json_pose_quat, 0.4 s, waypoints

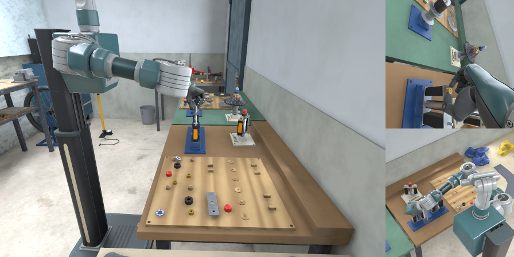R 452 180 107, 29 -18 -94, 52 85 0, 7, tips 18 31 107, 18 63 108, 7 43 73, -9 40 62, -21 38 57. Base. Camera 498 -869 440, -6 92 -38, 100 7 1
{"arm": {"position": [0.452, 0.180, 0.107], "rotation": [0.166, 0.268, 0.948, -0.047], "gripper": 0.007, "thumb": [0.018, 0.031, 0.107], "index": [0.018, 0.063, 0.108], "middle": [0.007, 0.043, 0.073], "ring": [-0.009, 0.040, 0.062], "little": [-0.021, 0.038, 0.057]}, "base": [0.000, 0.000, 0.000]}

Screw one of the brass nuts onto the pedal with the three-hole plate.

{"arm": {"position": [0.451, 0.179, 0.106], "rotation": [0.151, 0.455, 0.874, -0.083], "gripper": 0.001, "thumb": [0.018, 0.035, 0.105], "index": [0.019, 0.057, 0.107], "middle": [0.007, 0.043, 0.074], "ring": [-0.010, 0.040, 0.066], "little": [-0.021, 0.039, 0.060]}}
